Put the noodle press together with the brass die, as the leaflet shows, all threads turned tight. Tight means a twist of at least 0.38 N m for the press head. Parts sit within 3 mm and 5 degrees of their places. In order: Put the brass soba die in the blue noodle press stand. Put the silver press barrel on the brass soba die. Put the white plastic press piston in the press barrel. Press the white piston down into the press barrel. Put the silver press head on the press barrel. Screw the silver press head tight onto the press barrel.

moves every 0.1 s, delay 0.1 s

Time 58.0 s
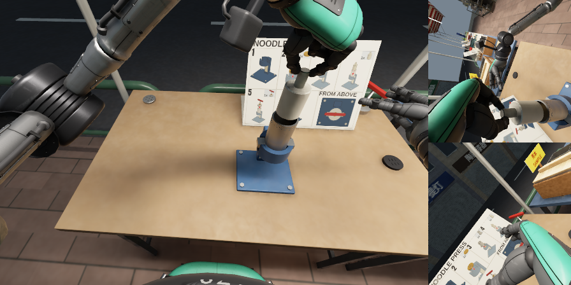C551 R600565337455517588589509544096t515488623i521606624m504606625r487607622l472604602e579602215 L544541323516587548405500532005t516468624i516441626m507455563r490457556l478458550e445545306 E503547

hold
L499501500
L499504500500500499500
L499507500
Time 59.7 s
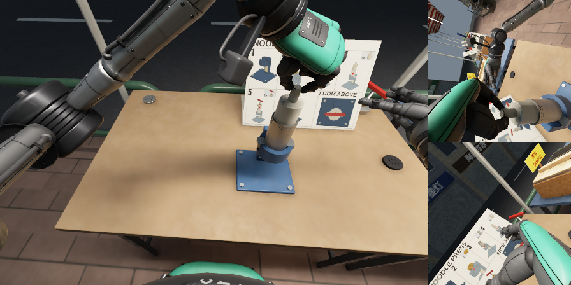C551 R600565337455517588589509544096t515488623i521606624m504606625r487607622l472604602e579602215 L543551324517586547405501533005t516468624i516441626m507455563r490457556l478458550e442552304 E503547

L499531500
L500530500
L500524500
L500517500
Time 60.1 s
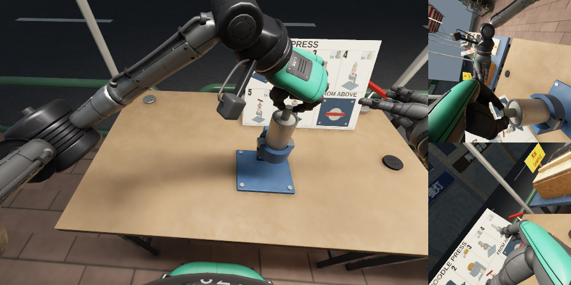C551 R600565337455517588589509544096t515488623i521606624m504606625r487607622l472604602e579602215 L543563324517586547405501533005t516468624i516441626m507455563r490457556l478458550e439559301 E503547

L499509500
hold
hold
hold
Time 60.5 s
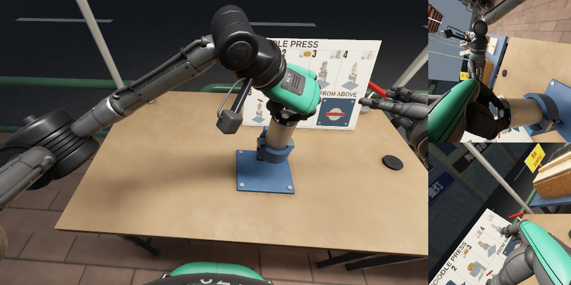C551 R600565337455517588589509544096t515488623i521606624m504606625r487607622l472604602e579602215 L543568324517586547406501533005t516468624i516441626m507455563r490457556l478458550e438561300 E503547

L500499500t500492498i501509497
L500498500t501500500i500501500
Lt500501500i500499500
L500496500t500501500i500499500
L500491500t500502500i500498500
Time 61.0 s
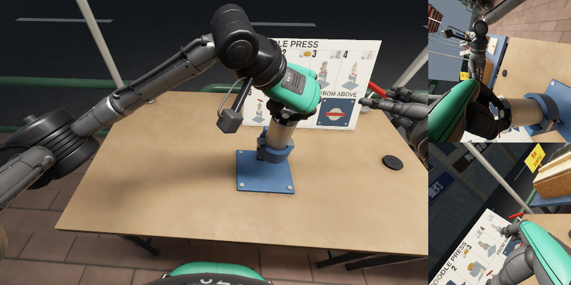C551 R600565337455517588589509544096t515488623i521606624m504606625r487607622l472604602e579602215 L543568324517586547405501533007t516469624i515439626m507455563r490457556l478458550e438561300 E503547

L500484500t500503500i500498500
L500479499t499503500i499495500m500501503r500502502l500501502
L500478499t499501500m500502504r500501504l500501503
L500485499m500501507r500502507l501502506
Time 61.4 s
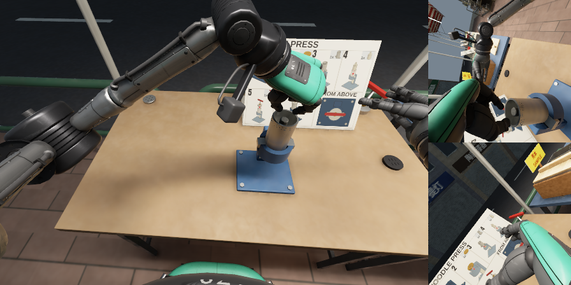C551 R600565337455517588589509544096t515488623i521606624m504606625r487607622l472604602e579602215 L543562324517586547405501533011t516472624i515437626m507455564r490457556l478458551e439558302 E503547

Li500500499l501501503
L500499500r500500504
Lm500500502r500500502l500500502
L499499499m499500502r500500502l500500503
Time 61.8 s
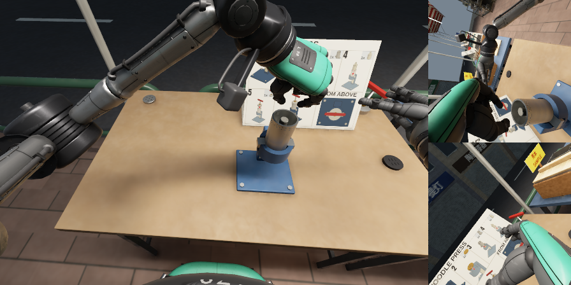C551 R600565337455517588589509544096t515488623i521606624m504606625r487607622l472604602e579602215 L543558324517586547405501533011t515472624i515435625m507457570r490459563l478460555e440556303 E503547

L496500496m499500502l500500502
L491501491m500500502r500500502l500500502
L483501484m500500502r500501501
L475500476r500501501
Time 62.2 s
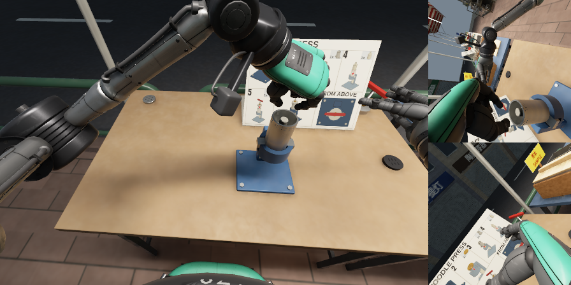C551 R600565337455516588589509544096t515488623i521606624m504606625r487607622l472604602e578602215 L541558321517586548405501533011t515472624i515435625m506457573r490459565l478460559e438557302 E503547

L469500470l501501501
L467500468
L471500471500500501500
L476500477
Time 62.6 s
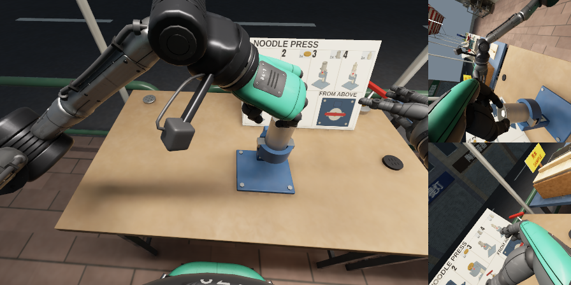C551 R600565337455516588589509544096t515488623i521606624m504606625r487607622l472604602e579602215 L528558309518586548405501533011t515472624i515435625m506457574r490460566l479461560e427559298 E503547

L484501485
L490500491
hold
L499500498
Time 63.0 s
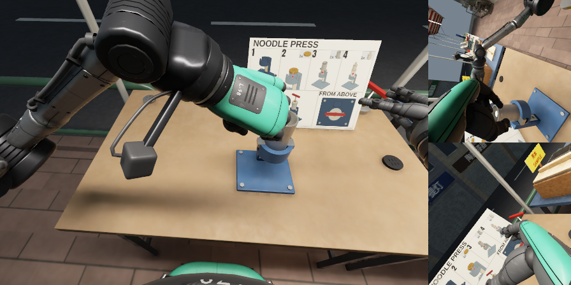C551 R600565337455517588589509544096t515488623i521606624m504606625r487607622l472604602e579602215 L522558303517586548405501533011t515472624i515435625m506457574r490460566l479461560e421560295 E503547

hold
hold
hold
B498497504
B495492510
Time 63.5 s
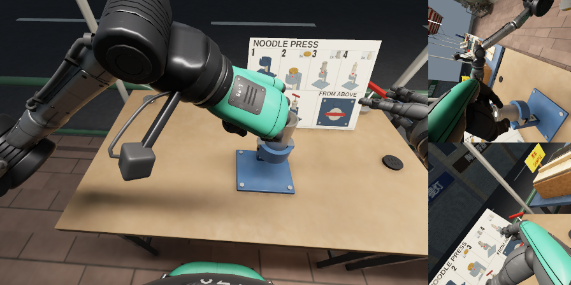C551 R600565337455517588589509544096t515488623i521606624m504606625r487607622l472604602e579602215 L522558303517586548405500533011t515472624i515435625m506457574r490460566l479461560e421560295 E503547

B491485518
B487479525
B484473532
B482469539
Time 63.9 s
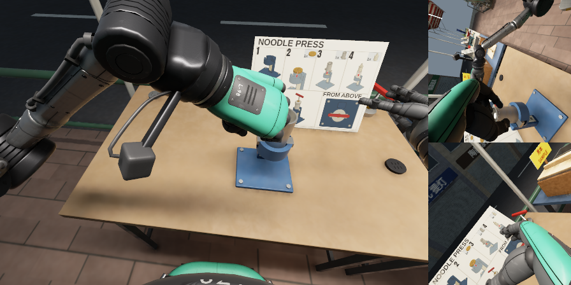C551 R600565337455517588589509544096t515488623i521606624m504606625r487607622l472604602e577602215 L522558303517586547405501533011t515472624i515435625m506457574r490460566l479461560e420560297 E503547

B480465544
B477461547
B476458550
B476457553
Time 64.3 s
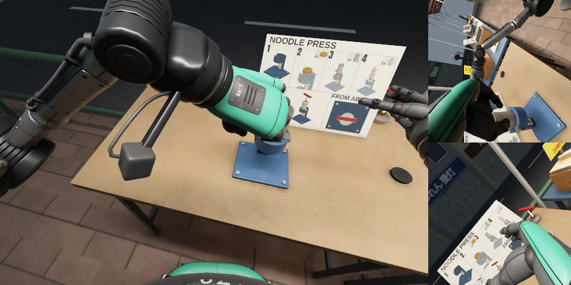C551 R600565337455517588589509544096t515488623i521606624m504606625r487607622l472604602e577602215 L522558303517586547405501533011t515472624i515435625m506457574r490460566l479461560e420560298 E503547

B475457553
B475457552
B476459550
B478461547
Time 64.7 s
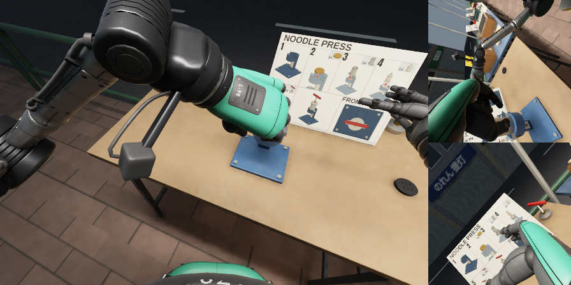C551 R600565337455516588589509544096t515488623i521606624m504606625r487607622l472604602e576602216 L522558303517586548405500533011t515472624i515435625m506457574r490460566l479461560e420560298 E503547

B480465543
B482469538
B484474532
B488479526
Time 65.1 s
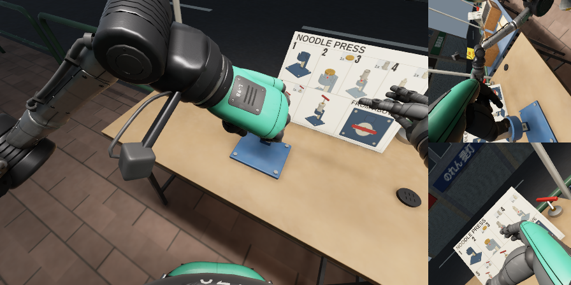C551 R600565337455516588589509544096t515488623i521606624m504606625r487607622l472604602e577602216 L521558303517586548405500533011t515472624i515435625m506457574r490460566l479461560e420560297 E503547

B491486518
B495492510
hold
hold
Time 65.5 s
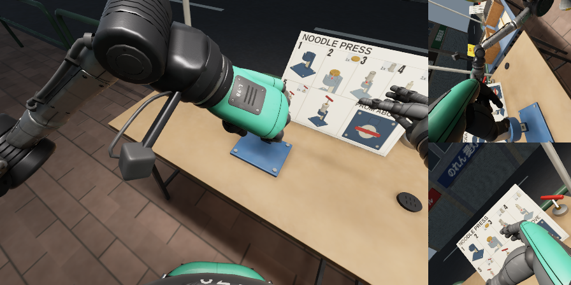C551 R600565338455516588589509544096t515488623i521606624m504606625r487607622l472604602e578602216 L522558303517586548405500533011t515472624i515435625m506457574r490460566l479461560e420560296 E503547

hold
hold
hold
hold
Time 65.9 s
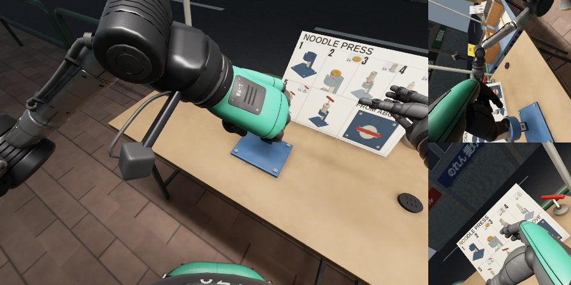C551 R600565337455517588589509544096t515488623i521606624m504606625r487607622l472604602e579602215 L522558303517586548405500533011t515472624i515435625m506457574r490460566l479461560e421560295 E503547

hold
hold
E493497
E470486
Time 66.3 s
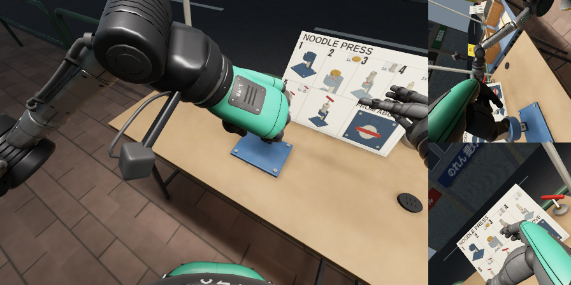C551 R600565337455517588589509544096t515488623i521606624m504606625r487607622l472604602e579602215 L522558303517586548405500532011t515472624i515435625m506457574r490460566l479461560e421560295 E503547

E438472
E409458
E394451
E399454
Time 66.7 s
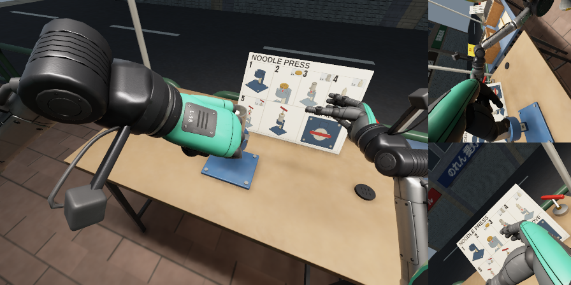C544 R569568357434516573575509566096t515488623i521606624m504606625r487607622l472604602e580604234 L502561303504586550400500507011t515472624i515435625m506457574r490460566l479461560e407562270 E488540

E425466
hold
hold
hold
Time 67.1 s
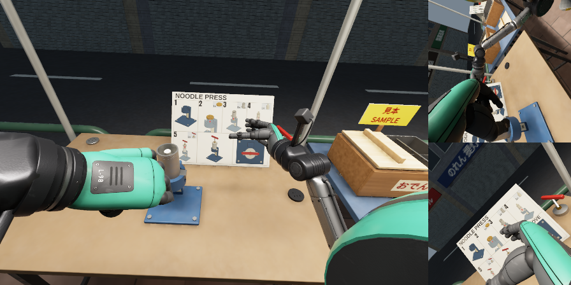C536 R527570369414517549551509586096t515488623i521606624m504606625r487607622l472604602e575607255 L480564298488586549403500476011t515472624i515435625m506457574r490460566l479461560e399565236 E470532

hold
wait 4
Ri501500500r500492501l500499501
Ri502500500m501500500r500462496l502480507
Rm502500500r502437471l505448498
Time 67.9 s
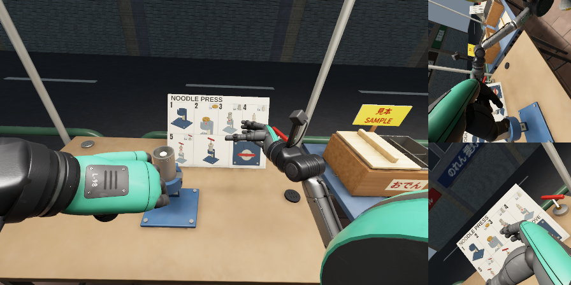C535 R526571369414517548550509586096t515488623i522605624m504606625r487601622l472603603e575607256 L479564297488586549403500475011t515472624i515435625m506457574r490460566l479461560e399565235 E470531

Ri502500500m502500500r502447450l507438471
Rr502474452l505459452
Rr501496473
Rl500500483
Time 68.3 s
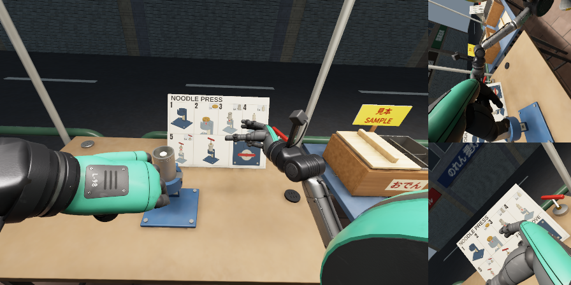C535 R526571369414517548550509586096t515488623i524605624m506606625r490540572l479537569e575607256 L479564297488586549403500475011t515472624i515435625m506457574r490460566l479461560e399565235 E470531

hold
R502501501t500505501i500491501m500494500r500500499l501501498
R507502503499502498500t500511501i500486501m500489500
R515505507496504496500t500512501i500486500m500488500
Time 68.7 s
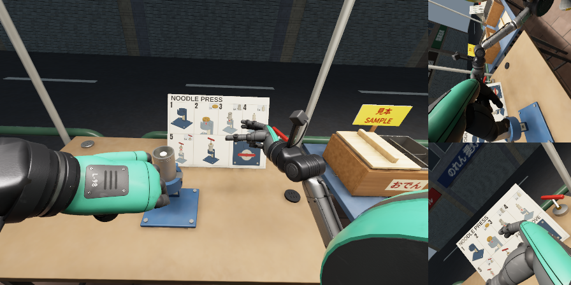C535 R526571370414517548550509586095t515491624i524599625m506603625r490540567l479539560e575607256 L479564297488586549403500475011t515472624i515435625m506457574r490460566l479461560e399565235 E470531

R525508512494505495500t500513500i500489500m500488500
R534512517493507493500t500512500i500488500m500488500
R542514519491509490500t500513500i500487500m500488500
R547515519490511489500t500513500i500488500m500488500e516492515
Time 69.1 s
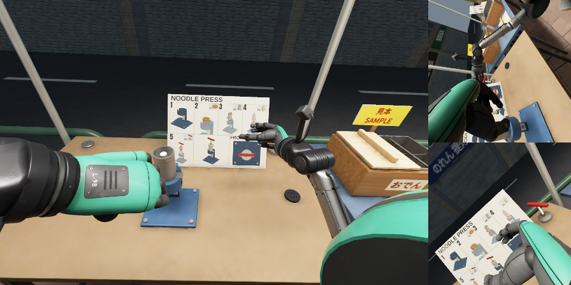C535 R538576376421529554558511580063t515507624i524583625m506587625r490540566l479539560e578606259 L479564297488586549403500475011t515472624i515435625m506457574r490460566l479461560e399565235 E470531

R549514517489511489500t500511500i500488500m500488500
R549513515489511488500t500510500i500495500m500488500
R549512513489512488500t500509500i500495500m500495500
R547512515489512488500t500502500m500495500e516489518
